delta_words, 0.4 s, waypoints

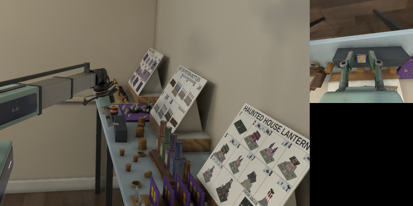R -186 558 1782, 26 97 3, -13 0 99, 42. Base. Camera 1429, 1 25 97, 100 -5 0

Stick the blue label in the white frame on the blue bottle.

R right 0 close 12 B500500500
